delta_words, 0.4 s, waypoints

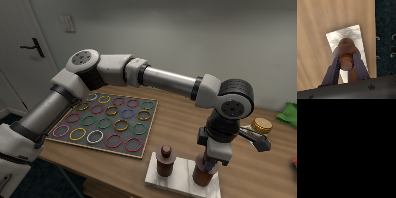R 166 404 235, 0 100 0, -29 0 -96, 31. Base. Camera 538, -1 60 80, 100 2 0

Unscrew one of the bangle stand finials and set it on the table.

R away 1 ccw 55 close 9 B500500500
